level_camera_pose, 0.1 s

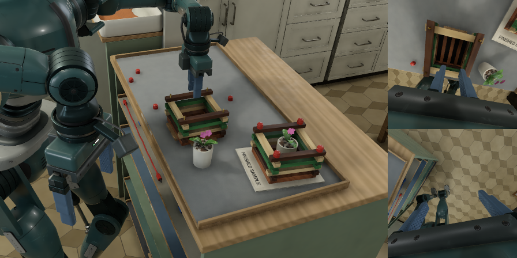R -144 490 467, 0 100 0, -32 0 -95, 110. L 32 623 990, 0 100 0, 36 0 -93, 29. Base. Camera 781, 3 61 79, 100 -5 0
R464623367500600500468500405110 L508656498500600500536500407029 B500500500

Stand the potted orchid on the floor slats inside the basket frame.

L511656484500600500535500406069
